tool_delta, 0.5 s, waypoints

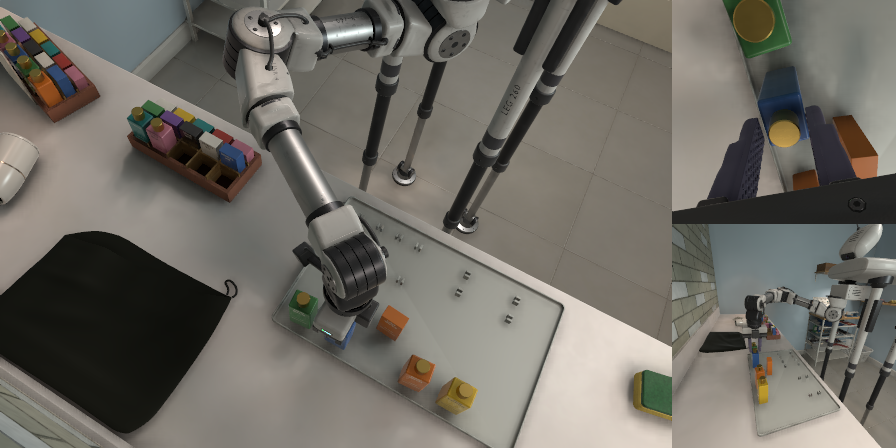R 53 797 243, 0 100 0, 49 0 87, 33. Base. Camera 901, 5 89 46, 100 -5 0

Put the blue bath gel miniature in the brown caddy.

R500500502500500500467 B500500500
